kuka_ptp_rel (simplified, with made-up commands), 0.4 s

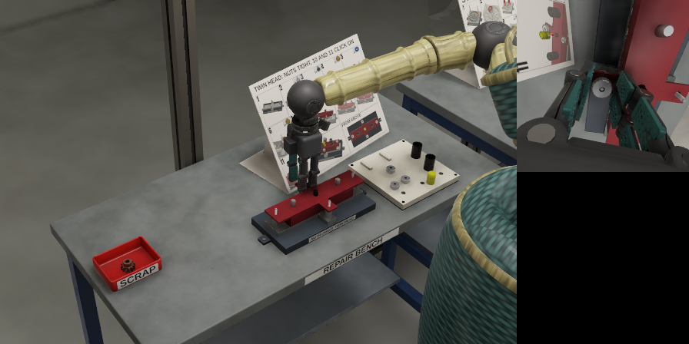R joints 105 41 76 112 -81 -83 -5, 674 -101 92, 0 -1 -100, -97 25 0, 31. Torso joints 612. Base. Camera -318 967 1211, 59 -54 -60, -68 -73 0

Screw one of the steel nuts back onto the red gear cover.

PTP_REL {A1 -1.28, A2 0.39, A3 1.63, A4 0.05, A5 -0.43, A6 -0.67, A7 -43.55}
